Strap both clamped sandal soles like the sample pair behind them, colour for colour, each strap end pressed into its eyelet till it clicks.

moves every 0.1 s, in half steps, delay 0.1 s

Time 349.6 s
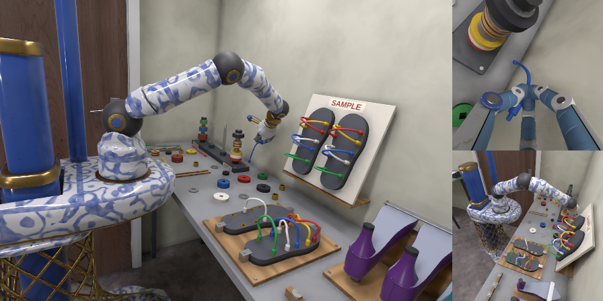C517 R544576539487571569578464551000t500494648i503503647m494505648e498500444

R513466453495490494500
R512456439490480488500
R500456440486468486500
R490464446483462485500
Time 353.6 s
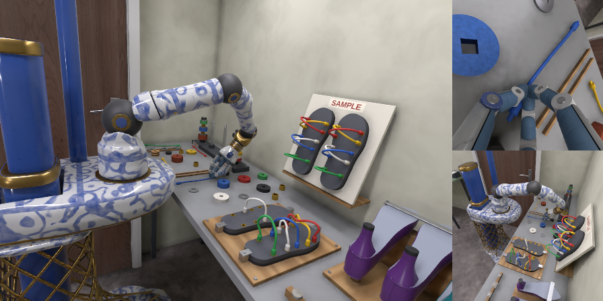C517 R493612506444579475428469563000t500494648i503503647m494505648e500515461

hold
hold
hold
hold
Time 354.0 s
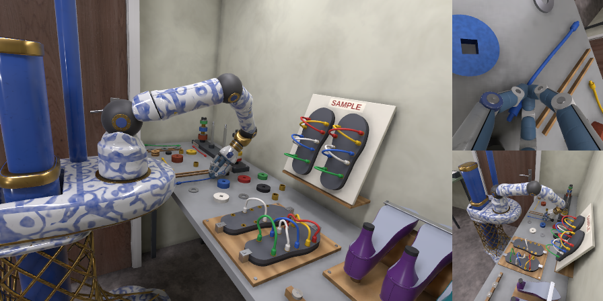C517 R493612506444579475428469563000t500494648i503503647m494505648e500515461

hold
hold
hold
hold
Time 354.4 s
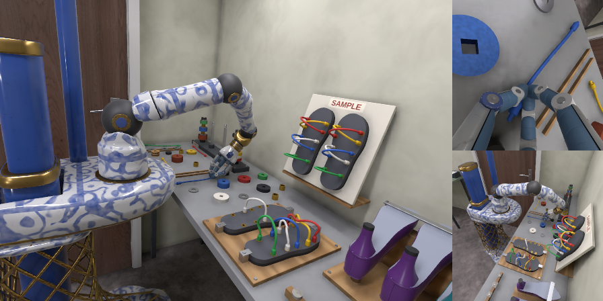C517 R493612506444579475428469563000t500494648i503503647m494505648e500515461

hold
hold
hold
hold
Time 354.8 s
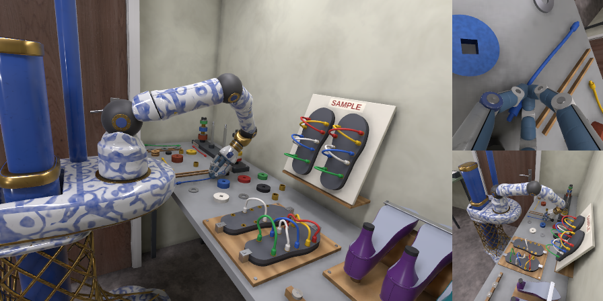C517 R493612506444579475428469563000t500494648i503503647m494505648e500515461

hold
hold
hold
hold
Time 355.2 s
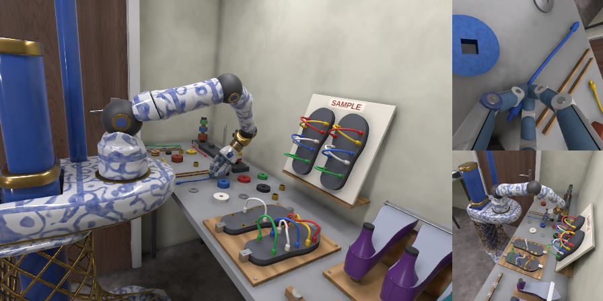C517 R493612506444579475428469563000t500494648i503503647m494505648e500515461

hold
hold
hold
hold
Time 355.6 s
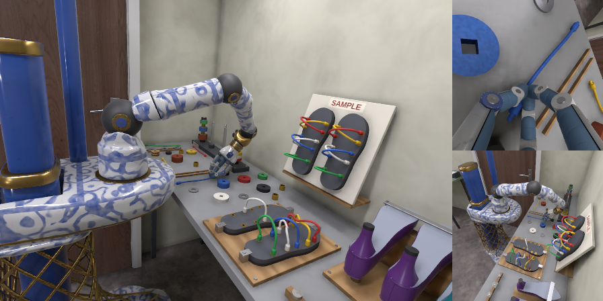C517 R493612506444579475428469563000t500494648i503503647m494505648e500515461

hold
hold
hold
hold
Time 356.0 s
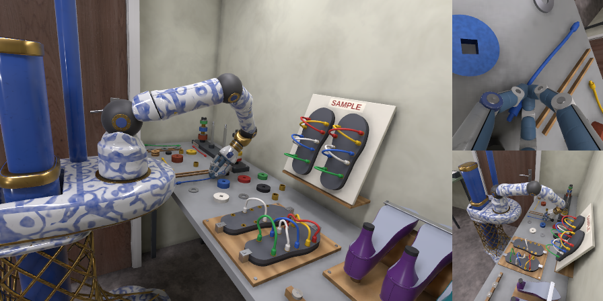C517 R493612506444579475428469563000t500494648i503503647m494505648e500515461

Ri460476453m542474452
Rt500529477i468481466m535479465
Rt500508491i489493488m514491487
R500498500t500490498i509504499m493503498
